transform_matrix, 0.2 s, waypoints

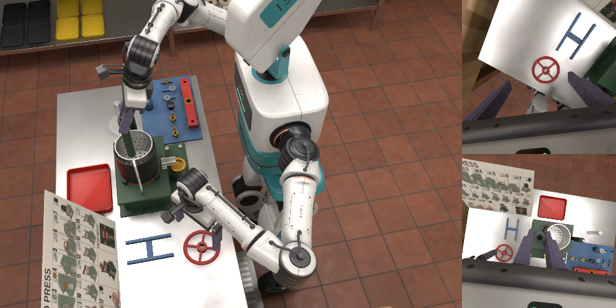R 489 66 443, 34 -1 -94, -2 -100 1, 23. L 340 301 205, 0 0 -100, 62 -79 0, 128. Base. Camera 388 879 1409, -13 -56 -82, -98 22 1
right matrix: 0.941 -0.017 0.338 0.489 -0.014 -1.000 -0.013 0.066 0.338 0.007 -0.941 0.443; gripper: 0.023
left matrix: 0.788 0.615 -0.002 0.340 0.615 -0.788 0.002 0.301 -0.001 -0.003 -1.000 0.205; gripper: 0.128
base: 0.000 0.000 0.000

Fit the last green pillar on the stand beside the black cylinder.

right matrix: 0.941 -0.013 0.339 0.490 -0.012 -1.000 -0.006 0.068 0.339 0.002 -0.941 0.428; gripper: 0.015
left matrix: 0.788 0.615 -0.002 0.340 0.615 -0.788 -0.001 0.300 -0.002 -0.001 -1.000 0.205
